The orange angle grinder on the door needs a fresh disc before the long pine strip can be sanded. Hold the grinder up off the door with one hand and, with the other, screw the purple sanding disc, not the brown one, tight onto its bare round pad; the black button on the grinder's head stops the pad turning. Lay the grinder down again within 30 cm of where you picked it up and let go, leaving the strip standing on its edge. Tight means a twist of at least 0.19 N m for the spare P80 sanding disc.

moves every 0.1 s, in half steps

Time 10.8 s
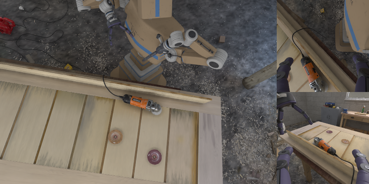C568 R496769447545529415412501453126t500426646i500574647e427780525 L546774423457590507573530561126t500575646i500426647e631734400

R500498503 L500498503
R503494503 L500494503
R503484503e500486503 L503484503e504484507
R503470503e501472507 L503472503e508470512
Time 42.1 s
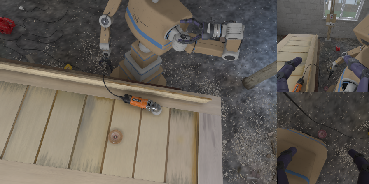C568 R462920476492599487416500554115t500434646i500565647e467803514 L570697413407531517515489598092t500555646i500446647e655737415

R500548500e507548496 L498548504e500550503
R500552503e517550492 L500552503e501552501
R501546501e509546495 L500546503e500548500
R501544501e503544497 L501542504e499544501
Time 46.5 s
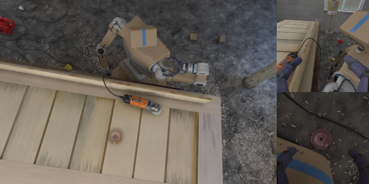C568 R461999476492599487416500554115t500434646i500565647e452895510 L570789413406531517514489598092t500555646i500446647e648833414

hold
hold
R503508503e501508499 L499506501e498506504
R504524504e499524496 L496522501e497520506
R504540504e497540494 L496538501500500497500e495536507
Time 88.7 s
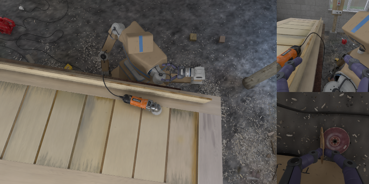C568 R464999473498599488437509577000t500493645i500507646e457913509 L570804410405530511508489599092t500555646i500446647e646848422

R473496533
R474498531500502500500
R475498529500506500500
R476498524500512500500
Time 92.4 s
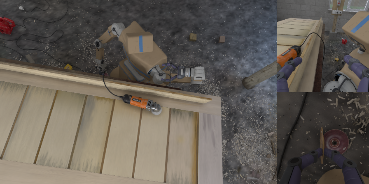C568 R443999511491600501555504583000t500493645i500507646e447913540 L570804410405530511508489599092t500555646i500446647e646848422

R506498527500526500500
R509498524500526500500
R507498526500526500500
R511498527500524500500
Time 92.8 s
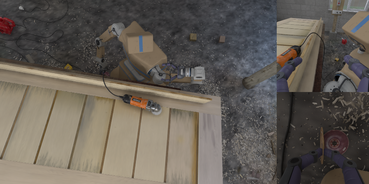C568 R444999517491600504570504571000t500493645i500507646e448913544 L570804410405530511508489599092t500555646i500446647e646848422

R520498525500516500500
R527498527
R529498525
R531498528
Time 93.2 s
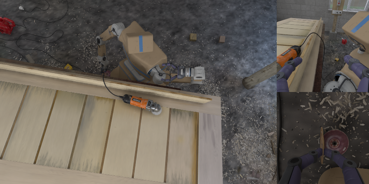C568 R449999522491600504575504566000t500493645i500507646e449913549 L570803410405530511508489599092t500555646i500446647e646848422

R530498527
R530498524
R524498521
R515498513
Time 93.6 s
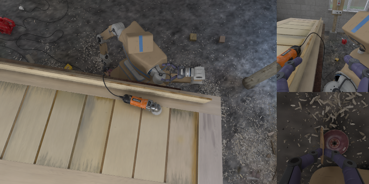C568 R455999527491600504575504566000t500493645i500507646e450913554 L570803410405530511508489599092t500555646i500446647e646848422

hold
R501498501
hold
hold
R500498500
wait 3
R501496499
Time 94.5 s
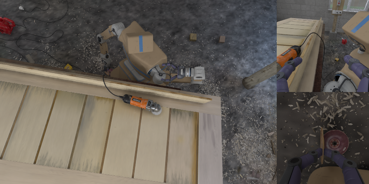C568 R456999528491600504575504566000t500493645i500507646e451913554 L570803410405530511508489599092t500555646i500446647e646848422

R500490497
R497480497
R496470498
R493458498
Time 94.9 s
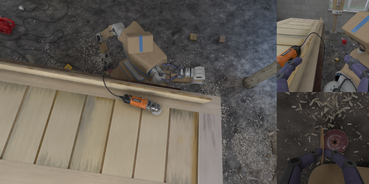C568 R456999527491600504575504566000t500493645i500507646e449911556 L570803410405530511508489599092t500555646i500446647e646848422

R490446495
R488438490
R486436488
R489448491
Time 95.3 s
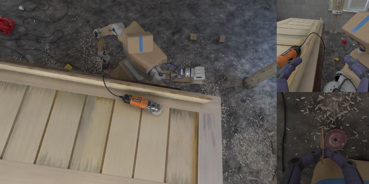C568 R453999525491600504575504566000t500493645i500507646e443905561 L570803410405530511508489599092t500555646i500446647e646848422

R490464495
R496482498
hold
hold
R500498500
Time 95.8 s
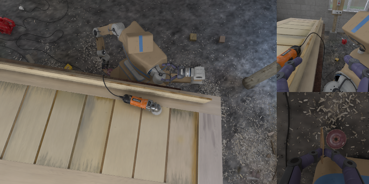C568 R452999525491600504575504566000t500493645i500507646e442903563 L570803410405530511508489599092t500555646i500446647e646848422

R500496500
R499492499 L503492503
R499486499e501488501 L503484503e503486503
R499476499e506478500 L503476503e505476509
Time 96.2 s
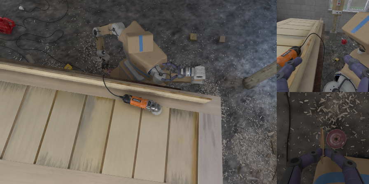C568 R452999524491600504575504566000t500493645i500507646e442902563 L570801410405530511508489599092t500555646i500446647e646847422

R499466499499500501500e507468502 L503468503e508466512
R500460500e507462502 L503462503e507460510
R500454500e506458503 L503454503499500501500e508452509
R500446500e504454504 L503446503e505446506
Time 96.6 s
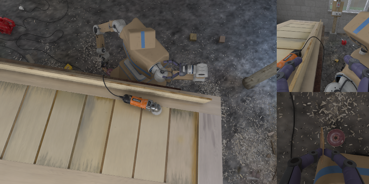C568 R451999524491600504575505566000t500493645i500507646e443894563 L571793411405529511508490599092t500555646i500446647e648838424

R500446500e504454504 L501446501e507446505
R500452500e507456502 L501452501e507450507
R500456500e506458500 L501454501e508450509
R500456500e506458500 L501456501e507452510
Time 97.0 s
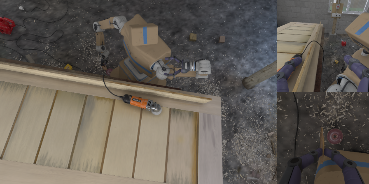C568 R451990524491600504575505566000t500493645i500507646e444885564 L571783411405529511508490599092t500555646i500446647e649827425

R501458501e506460500 L501458501e507454507
R501456501e504458502 L501456501e505454506
R499456501e504458502 L501456501e505454506
R499460501e506460500 L501458501e507456507
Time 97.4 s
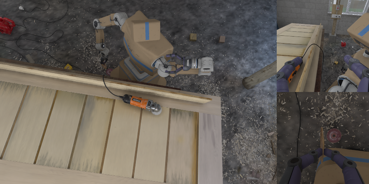C568 R451981524491600504575505566000t500493645i500507646e445876564 L571774411405529511508490599092t500555646i500446647e651817426

R501458501e506460500 L500456503e505454506
R503456500e506460500 L500456503e505454506
R503458500e504460499 L501458501e505456506
R500460500e504460499 L501460501e505458506
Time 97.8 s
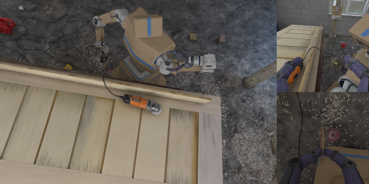C568 R452973524491600504575504566000t500493645i500507646e446867564 L571765410405529511508490599092t500555646i500446647e652807428

R500456500e503458500 L501456501e504454504
R501456501e504460502 L501456501e504456504
R501460501e506460500 L501460501e504458504
R500458500e504458499 L501458501e505456506
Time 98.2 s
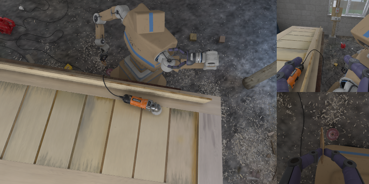C568 R451964524491600504575504566000t500493645i500507646e447859565 L570757410405529511508490599092t500555646i500446647e653798428

R501456501e504458499 L501456501e504454504
R501456501e504458502 L500456503e504454504
R501458501e506458500 L500458503e504454504
R501456501e504456499 L501454501e506452503
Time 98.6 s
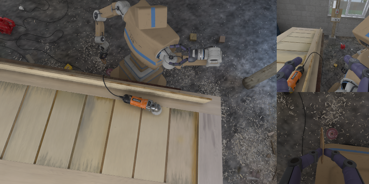C568 R452955524491600504575504566000t500493645i500507646e448850564 L570748410405529511508490599092t500555646i500446647e654788429

R501454501e503456500 L501452501e504452502
R501454501e503456500 L501454501e504452502
R501456501e506458500 L500456500e503454503
R501458501e507458499 L500458500501500499500e504454504
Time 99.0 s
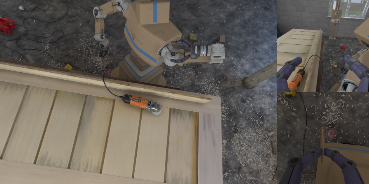C568 R452946524491599504575504566000t500493645i500507646e449840565 L570738410405529511508489599092t500555646i500446647e655778430

R501466501e507462496 L500466503e504460507
R501474501501500499500e506470495 L500474503e504470507
R501482501e503484497 L501482501e503482503
L500490500
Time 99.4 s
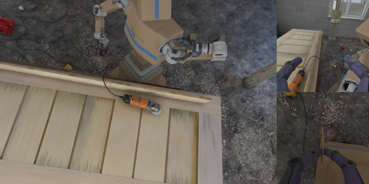C568 R452942525492600504575503566000t500493645i500507646e450834564 L570734410405530511508489599092t500555646i500446647e655771431

hold
hold
hold
R495476494494496500500 L496498493503502506500t500506500i500494500
R489452485490492501500 L490502480507504510500t500511500i500489500e502516479
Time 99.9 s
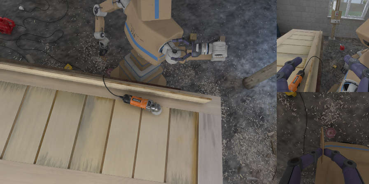C568 R452940524492600503574504567000t500493645i500507646e449833565 L569734409405528512509488599094t500556646i500445647e655771430

R481426476487488501500 L481510461512504516500e501530456
R476410468483486499500 L471514448515504519500e498536445
R473398465480484499500 L463518439517504519500e494530443
R473398465479484500500 L460520439518504516500e495520456
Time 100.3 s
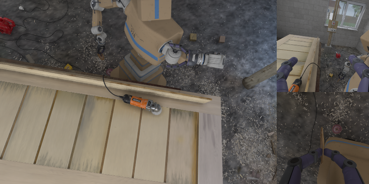C568 R447923518491599491567513573000t500493645i500507646e444824572 L564737399403515518515480597114t500566646i500435647e655778420

R473396465479484500500 L459524440516502515500
R473400465480484499500 L457524444515500513500
R473398465480484499500 L454526447515500511500
R476396465479482500500 L450530448514498506500
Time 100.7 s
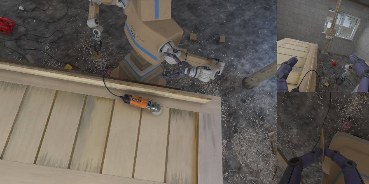C568 R441902510493597475559524577000t500493645i500507646e440812577 L554742387402503521519470593114t500566646i500435647e653779411

R480396464479482500500 L447530451514498503500
R482396462480482499500 L447530456513498502500
R486396461480484499500 L447530459511498501500
R491396460479484500500 L445530461510496499500
